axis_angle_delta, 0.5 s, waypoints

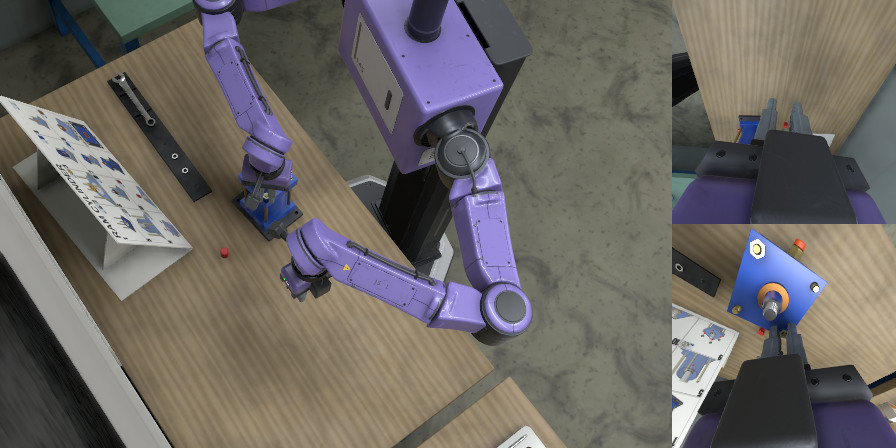R 383 69 174, 0 0 -100, -87 50 0, 12. L 402 320 261, 0 0 -100, 98 17 0, 22. Base. Camera 667 755 1688, -24 -34 -91, -91 40 9

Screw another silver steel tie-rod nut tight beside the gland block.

right position: 0.0 0.0 0.0; rotation: 0.00 0.00 -1.00 58.2; gripper: 0.0
left position: 0.0 -0.1 0.0; rotation: -0.34 -0.20 0.92 0.5
base: 0.0 0.0 0.0
